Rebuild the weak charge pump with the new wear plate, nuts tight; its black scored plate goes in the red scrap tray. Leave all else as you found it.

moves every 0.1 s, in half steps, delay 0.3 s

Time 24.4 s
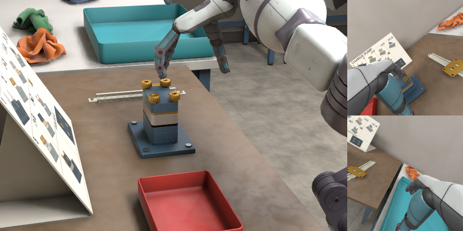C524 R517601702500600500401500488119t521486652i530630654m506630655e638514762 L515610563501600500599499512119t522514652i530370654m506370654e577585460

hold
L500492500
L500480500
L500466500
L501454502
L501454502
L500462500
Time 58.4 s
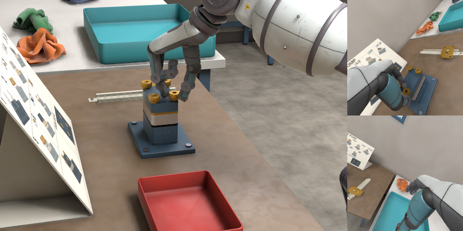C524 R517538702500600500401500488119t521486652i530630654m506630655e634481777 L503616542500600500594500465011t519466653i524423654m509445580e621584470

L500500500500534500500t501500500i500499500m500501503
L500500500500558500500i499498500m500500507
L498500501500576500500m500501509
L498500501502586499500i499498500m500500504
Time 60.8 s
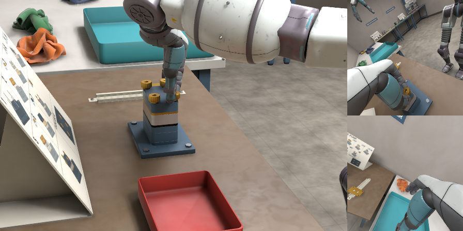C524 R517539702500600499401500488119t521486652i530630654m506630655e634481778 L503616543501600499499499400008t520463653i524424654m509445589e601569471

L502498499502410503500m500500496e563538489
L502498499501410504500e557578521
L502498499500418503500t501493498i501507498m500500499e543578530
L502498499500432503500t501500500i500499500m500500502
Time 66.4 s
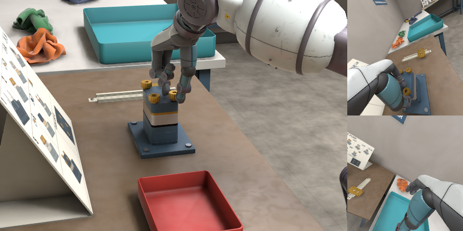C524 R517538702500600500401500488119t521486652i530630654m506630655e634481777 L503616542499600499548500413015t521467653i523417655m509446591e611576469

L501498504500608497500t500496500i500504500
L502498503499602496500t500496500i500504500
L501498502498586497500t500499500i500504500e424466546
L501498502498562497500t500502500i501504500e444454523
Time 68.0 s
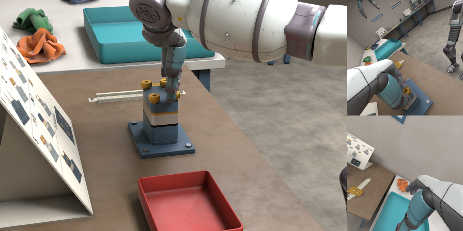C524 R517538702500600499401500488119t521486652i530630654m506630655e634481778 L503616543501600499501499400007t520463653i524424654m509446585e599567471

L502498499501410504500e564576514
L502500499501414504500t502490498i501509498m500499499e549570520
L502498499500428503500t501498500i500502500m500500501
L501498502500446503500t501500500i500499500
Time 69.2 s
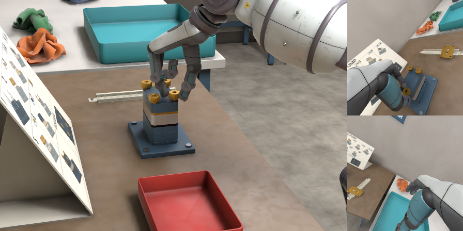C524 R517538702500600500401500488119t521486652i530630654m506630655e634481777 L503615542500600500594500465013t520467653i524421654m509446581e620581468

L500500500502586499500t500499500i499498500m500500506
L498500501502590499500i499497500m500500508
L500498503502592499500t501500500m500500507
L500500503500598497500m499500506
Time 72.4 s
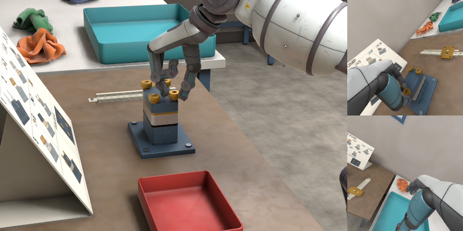C524 R517538702500600500401500488119t521486652i530630654m506630655e634481777 L503615542500600500594500465011t519466653i524422654m509446582e621584470

L498500501500560500500i499498500m500500504
L498500501500578500500t501500500i499497500m500500507e474476495
L498500501502586499500m500500504
L500500503502592499500m500500503
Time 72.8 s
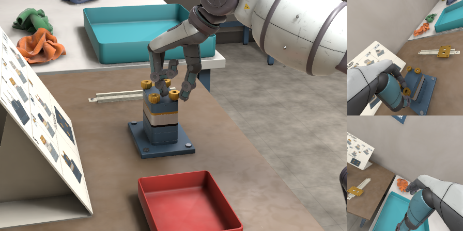C524 R517538702500600500401500488119t521486652i530630654m506630655e634481777 L503615542500600500587500451013t520467653i524420654m509446582e619581468

L500498503502596499500i500499500m500500503
L500498503500602497500
L498498504500606497500m499499504
L498498504500608497500t500496500i500504500
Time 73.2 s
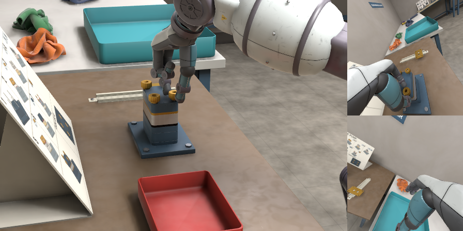C524 R517538702500600500401500488119t521486652i530630654m506630655e634481777 L503616542499600499542500409015t521467653i523417654m509447588e610577471

L501500504499608496500
L502498503498594497500t500496500i500504500e417462549
L500496503498576497500t500501500i500504500e431442526
L500496500498546497500i500504500e455444507
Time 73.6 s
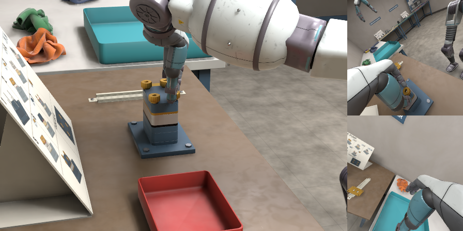C524 R517538702500600500401500488119t521486652i530630654m506630655e634481777 L503616543498600501469500405013t521465653i523418655m508446592e592573481

Li500504500e479464499
L502500499499490498500t501495499i501504499
L499500498500468500500t501489498i501509497m500500496
L499500498500442500500t501484496i502514495
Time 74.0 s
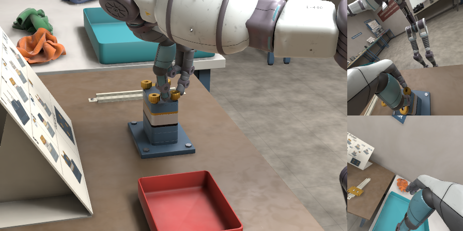C524 R517539702500600500401500488119t521486652i530630654m506630655e634481777 L504615543500600500430500428011t521466653i523422655m508446593e583564484

L499500498500420500500t502484496i502514495m500500496
L500500497501410502500i502515495m500500496
L500500497501406502500m500500496
L500500497502406503500t503484496i502514496m500500496
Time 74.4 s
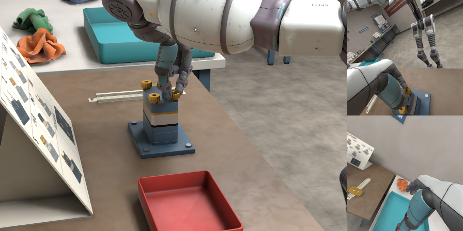C524 R517539702500600500401500488119t521486652i530630654m506630655e634481778 L503615543500600499454500411007t520463653i524424654m508446589e590566478

L499500496502406503500m500500496
L500498497502408503500
L502500499502410503500m500500496e567510469
L502500499502412503500e562546495
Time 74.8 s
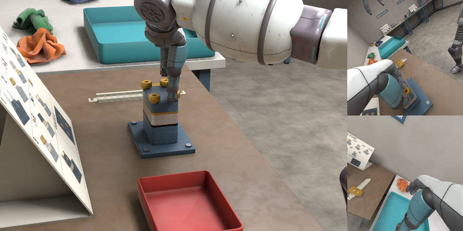C524 R517538702500600499401500488119t521486652i530630654m506630655e634481778 L503615543501600499509499400008t520463653i524424654m508446585e602569471

L500500500502410503500e556582523
L500500500500418503500m500499498e540576529
L500498500500434503500
L500498500500458503500
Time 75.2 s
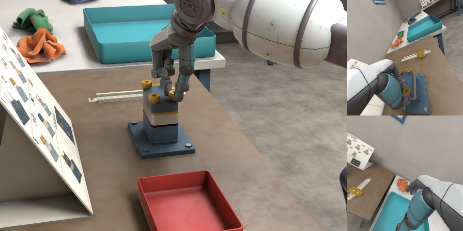C524 R517538702500600500401500488119t521486652i530630654m506630655e634481778 L503615542501600500572499431007t520463653i524424655m508445580e617577467

L500498500
L498496501498496501500
L498494501
hold
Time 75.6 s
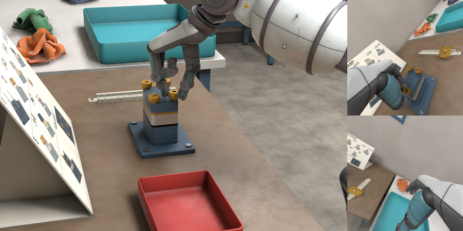C524 R517538702500600500401500488119t521486652i530630654m506630655e634481777 L503615542501600501593500464008t520463653i524424655m508444578e620583469

hold
hold
L500494500
L500486500
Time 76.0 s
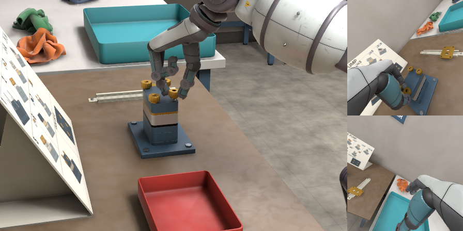C524 R517538702500600500401500488119t521486652i530630654m506630655e634481777 L503614542500600500594500465008t521463653i524424655m508444578e620583470

L500476500
L503472500500502500500
L519472498500516500500t503485496
L535474493500530500500
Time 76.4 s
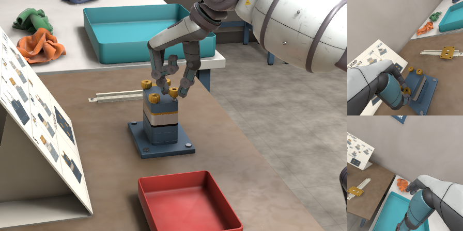C524 R517538702500600500401500488119t521486652i530630654m506630655e634481777 L503613542500600500594500465008t521463653i524424655m508444578e620582469

L553482487500538500500
L566494484500540500500
L573514484502540499500
L567532486502540499500
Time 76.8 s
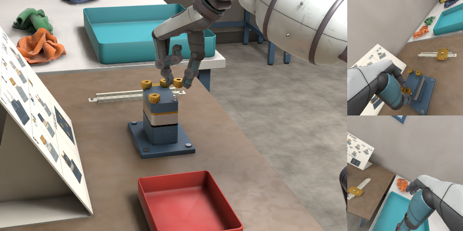C524 R517539702500600500401500488119t521486652i530630654m506630655e634481777 L507608541500600500590500456008t521463653i524424655m508444578e621579466

L550558489500540497500
L529574492500540497500
L518584497500540497500
L515584496502540499500
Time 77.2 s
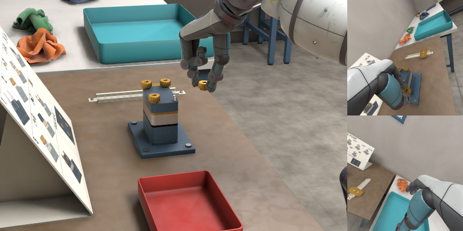C524 R517538702500600500401500488119t521486652i530630654m506630655e634481778 L522611538499600499571501430008t522463653i524424655m508444578e634573458

L513580497502540499500
L510572497502540499500
L504560499499540498500
L503552500499540498500
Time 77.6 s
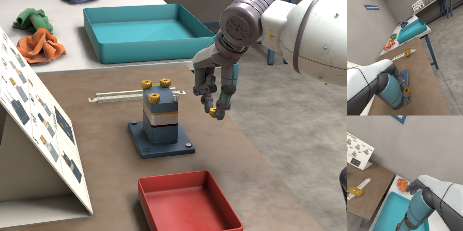C524 R517539702500600500401500488119t521486652i530630654m506630655e634481777 L526628537499600500548500412008t522463653i524424655m508444578e634577460

L499540498499538498500
L500532500500536500500
L500520500500524500500
L500512500
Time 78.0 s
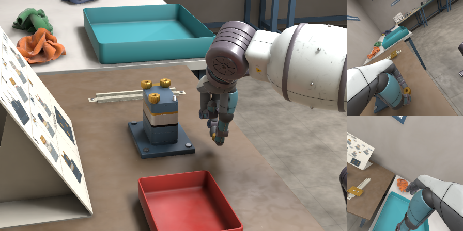C524 R517538702500600500401500488119t521486652i530630654m506630655e634481777 L527640537500600500522500402008t522463653i524424655m508444578e629581464

hold
hold
hold
Lt502488497i502511497
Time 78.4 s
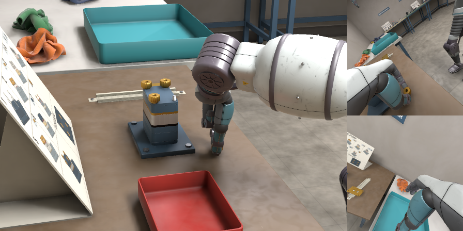C524 R517538702500600500401500488119t521486652i530630654m506630655e634481777 L527644537500600501507501400008t522463653i524424655m508444578e627583466

Lt500496499i500504499
Lt500501500i500499500
hold
Lt500501500
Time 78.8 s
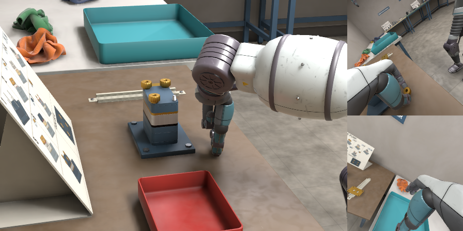C524 R517539702500600500401500488119t521486652i530630654m506630655e634481777 L527644537500600500508500400008t522463653i524423655m508444578e627583466

Lt500501500i500499500
Lt500503500i499497500
Lt500506500i499493500m500501503
Lt500504500i499495500m500501505
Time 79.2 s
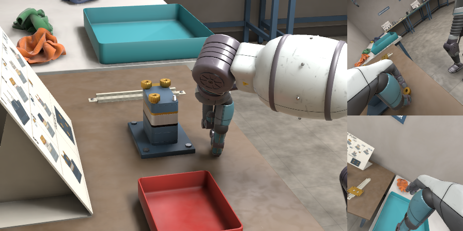C524 R517538702500600500401500488119t521486652i530630654m506630655e634481777 L527644537500600500508500400011t522465653i523422655m508444578e627583466

Lt500501500m500503507
Lm500500508
hold
Lm500500504
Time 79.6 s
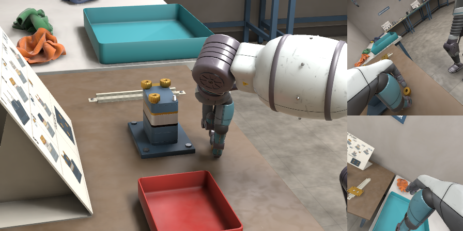C524 R517538702500600500401500488119t521486652i530630654m506630655e634481777 L527644537500600500508500400018t521469653i523416655m508446583e627583466

Lm500500503
Lm500500503
L500498500
L500486500m500499502
L500472500500502500500
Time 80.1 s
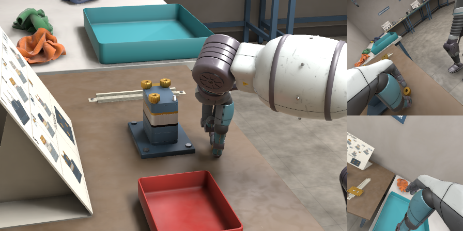C524 R517538702500600500401500488119t521486652i530630654m506630655e634481777 L527644537500600500508500400017t521469653i523415655m509446591e627583466

L498454501500512500500
L494440505500522500500
L477426513500528500500
L463420524499530498500
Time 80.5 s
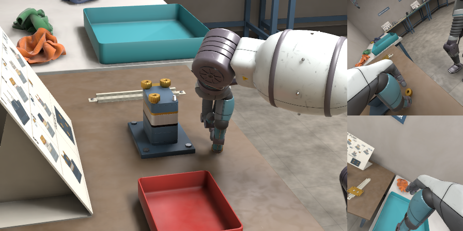C524 R517538702500600500401500488119t521486652i530630654m506630655e634481777 L527639537500600500505500400018t521469653i523416655m509446593e626581465

L447414533499530498500
L441412538499530498500
L437412539499530498500e396468545
L433418541499530498500
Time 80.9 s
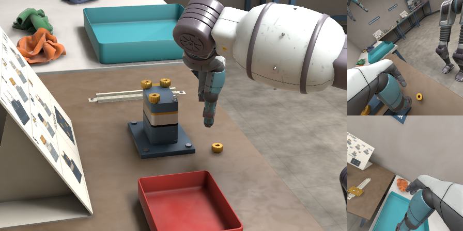C524 R517538702500600500401500488119t521486652i530630654m506630655e634481777 L522625540499600500487500401018t521469653i523416655m509446593e617578468

L423440547500530500500
L413468555500530500500
L413490555499530498500
L421500551497530500500
